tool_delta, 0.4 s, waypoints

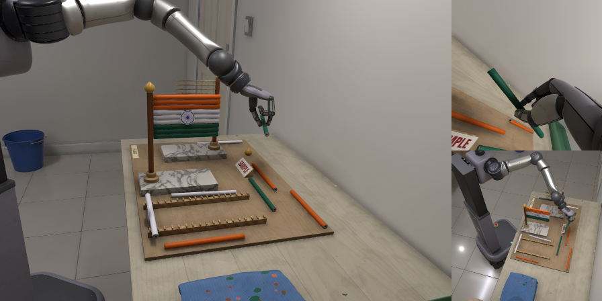R 126 287 940, 20 97 -15, 98 -20 -4, 2, tips 12 29 104, 13 50 105, 5 37 61, -9 34 54. Base. Camera 1257, 2 37 93, 100 -6 0

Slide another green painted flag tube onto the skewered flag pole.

R441444365491489551498t500502499i500498499m500500500r500500500 B500500500
